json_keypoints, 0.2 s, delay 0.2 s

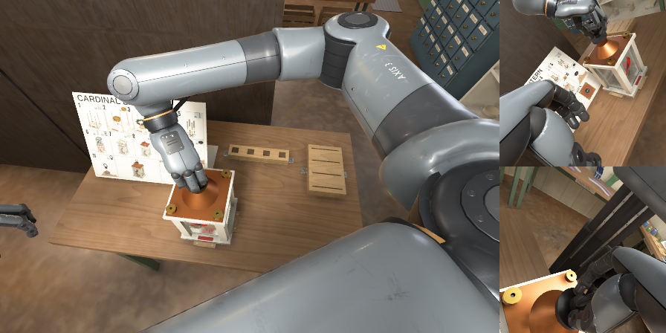R 413 -15 1128, 0 0 -100, -100 -8 0, 20, tips 17 28 124, 25 64 125, 6 64 125, -13 40 66. L 385 330 1167, 0 0 -100, -50 87 1, 45, tips 17 -16 123, 26 -77 125, 6 -77 125, -13 -40 66. Base. Head -23 57. Camera 114 -26 1593, 50 -21 -84, -39 -92 0
{"right": {"points": [412.9, -14.3, 1247.6, 432.5, -13.1, 1127.5, 392.9, -16.4, 1127.6], "thumb": [16.6, 28.2, 123.8], "index": [25.1, 64.3, 124.5], "middle": [5.6, 64.4, 125.0], "ring": [-13.1, 40.0, 66.3]}, "left": {"points": [385.4, 329.2, 1287.4, 368.7, 357.8, 1167.6, 400.9, 301.8, 1167.2], "thumb": [16.9, -16.2, 123.4], "index": [26.3, -77.2, 124.8], "middle": [5.6, -77.2, 124.8], "ring": [-13.1, -40.3, 66.4]}, "base": [0.0, 0.0, 0.000], "head": [-0.401, 1.001]}

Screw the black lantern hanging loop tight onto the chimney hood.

{"right": {"points": [412.6, -15.5, 1245.9, 421.1, -22.5, 1125.8, 403.6, -7.1, 1125.9], "thumb": [17.6, 36.4, 122.1], "index": [24.9, 59.9, 123.8], "middle": [5.6, 59.9, 123.6], "ring": [-13.3, 40.1, 65.7]}, "left": {"points": [385.8, 328.3, 1287.7, 369.1, 356.9, 1168.0, 401.3, 301.0, 1167.5], "thumb": [16.8, -16.3, 123.4], "index": [26.8, -77.0, 124.8], "middle": [5.6, -77.1, 124.8], "ring": [-13.3, -40.2, 66.2]}}
